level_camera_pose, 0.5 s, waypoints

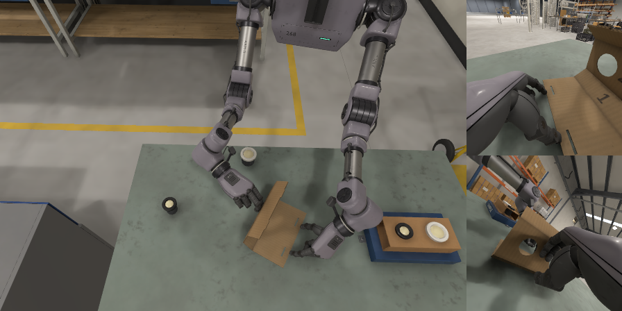R 62 807 349, 40 82 -40, 58 -57 -59, 30, tips 15 25 123, 23 70 125, 5 70 125, -11 40 66, -27 37 59. L 210 867 248, -52 81 28, 41 -5 91, 54, tips 16 1 124, 25 -92 126, 5 -44 74, -11 -40 66, -27 -38 60. Base. Camera 1777, 0 83 55, 100 0 0
R516702337540582460558443441030t500500500i500500500m500500500r500500500l500500500 L553717312448581528541495591054t500500500i500500500m500500500r500500500l500500500 B500500500

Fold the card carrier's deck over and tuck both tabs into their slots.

R523704332534588466561452437035t500496501i501502501m500502501r500500501 L553718313448580528540494592054t498497500i500497500r500499499
